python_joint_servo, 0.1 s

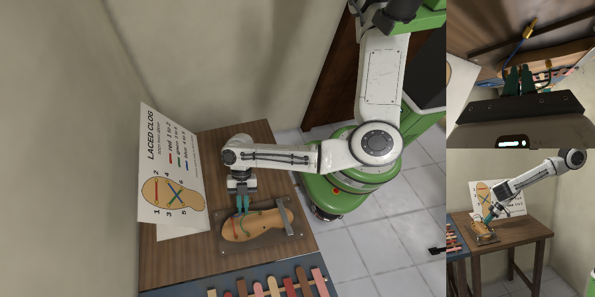R joints -78 63 108 94 -22 -90 -110, 726 317 61, 9 65 -75, -99 15 0, 11. Torso joints 560. Base. Camera 772 520 790, -2 -53 -85, -98 16 -7
arm.servo_j([-1.363, 1.106, 1.877, 1.649, -0.384, -1.569, -1.926])
arm.gripper.move(0.011)
torso.move(0.560)
base.move(0.000, 0.000, 0.000)

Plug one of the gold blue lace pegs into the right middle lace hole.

arm.servo_j([-1.364, 1.099, 1.881, 1.638, -0.379, -1.556, -1.925])
arm.gripper.move(0.000)
